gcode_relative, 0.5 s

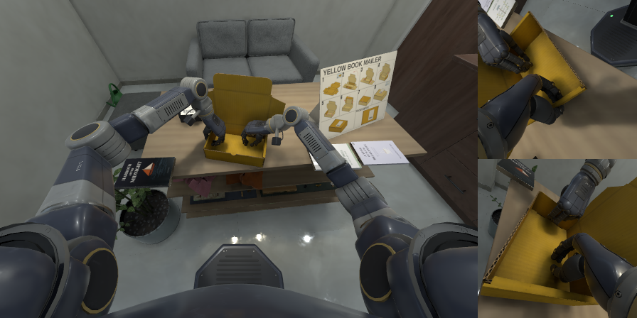R 567 -47 19, 7 17 -98, 37 91 18, 9, tips 15 36 123, 24 59 125, 7 60 125, -10 41 66, -21 40 59. L 567 122 32, 8 37 -92, 18 91 38, 7, tips 15 -37 122, 23 -58 123, 6 -59 122, -10 -43 56, -22 -42 51. Base. Head 0 54. Camera 100 1 553, 58 0 -81, 0 -100 0

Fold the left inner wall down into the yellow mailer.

T1 G91 G1 X0.0 Y0.0 Z0.0 A0.0 B0.0 C0.0 S31.1
T2 G91 G1 X0.6 Y-0.2 Z-3.6 A-9.3 B2.2 C-0.3 S0.3
T2 M100 (thumb) -1.9 12.2 6.3
T2 M100 (index) 1.6 -6.0 2.2
T2 M100 (middle) 0.6 -6.7 2.5
